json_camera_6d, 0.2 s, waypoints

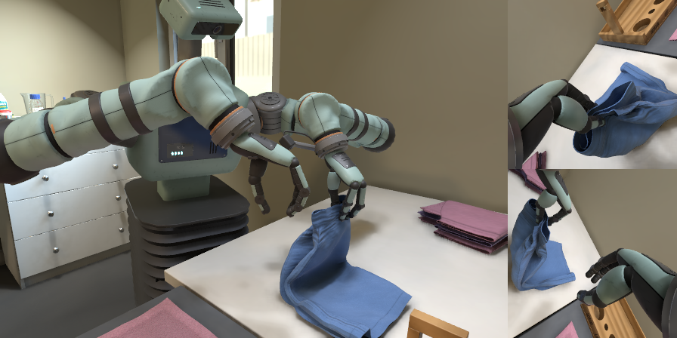R 35 54 475, 8 97 21, 97 -3 -23, 24, tips 13 21 104, 18 58 105, 3 58 105. L 165 84 610, -4 96 28, -61 -24 76, 0, tips 13 -29 105, 18 -42 105, 3 -41 106. Base. Camera 366, 1 -97 -23
{"right": {"position": [0.035, 0.054, 0.475], "rotation": [0.222, -0.227, 0.948, 0.972, -0.028, -0.234], "gripper": 0.024, "thumb": [0.013, 0.021, 0.104], "index": [0.018, 0.058, 0.105], "middle": [0.003, 0.058, 0.105]}, "left": {"position": [0.165, 0.084, 0.610], "rotation": [-0.795, 0.138, -0.591, -0.606, -0.243, 0.758], "gripper": 0.000, "thumb": [0.013, -0.029, 0.105], "index": [0.018, -0.042, 0.105], "middle": [0.003, -0.041, 0.106]}, "base": [0.000, 0.000, 0.000]}

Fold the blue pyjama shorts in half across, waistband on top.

{"right": {"position": [0.035, 0.054, 0.475], "rotation": [0.225, -0.226, 0.948, 0.971, -0.028, -0.237], "gripper": 0.024, "thumb": [0.013, 0.020, 0.105], "index": [0.018, 0.058, 0.105], "middle": [0.003, 0.058, 0.105]}, "left": {"position": [0.169, 0.085, 0.604], "rotation": [-0.802, 0.136, -0.581, -0.596, -0.244, 0.765], "gripper": 0.000, "thumb": [0.017, -0.061, 0.090], "index": [0.015, -0.021, 0.094], "middle": [0.004, -0.032, 0.100]}, "base": [0.000, 0.000, -0.001]}
